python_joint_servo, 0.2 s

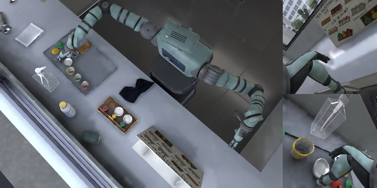R joints 75 98 -75 86 90 -56 64, 560 -560 52, 0 0 -100, 86 -51 0, 72, tips 13 -3 105, 18 81 106, 3 81 106. L joints -35 57 80 124 117 -109 48, 253 562 145, 0 0 -100, -94 -34 0, 81, tips 13 10 103, 18 -89 104, 3 -89 105. Torso joints 170. Base. Camera 781 306 1479, -26 -22 -94, -68 73 2
right.servo_j([1.310, 1.712, -1.309, 1.507, 1.577, -0.972, 1.123])
right.gripper.move(0.072)
right.move_thumb(0.013, -0.003, 0.105)
right.move_index(0.018, 0.081, 0.106)
right.move_middle(0.003, 0.081, 0.106)
left.servo_j([-0.611, 0.993, 1.401, 2.157, 2.050, -1.902, 0.834])
left.gripper.move(0.081)
left.move_thumb(0.013, 0.010, 0.103)
left.move_index(0.018, -0.089, 0.104)
left.move_middle(0.003, -0.089, 0.105)
torso.move(0.170)
base.move(0.000, 0.000, 0.000)

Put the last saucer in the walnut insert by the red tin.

right.servo_j([1.280, 1.687, -1.318, 1.502, 1.528, -0.930, 1.151])
right.gripper.move(0.070)
right.move_thumb(0.013, -0.001, 0.105)
right.move_index(0.018, 0.080, 0.106)
right.move_middle(0.003, 0.079, 0.106)
left.servo_j([-0.611, 0.992, 1.402, 2.157, 2.051, -1.902, 0.834])
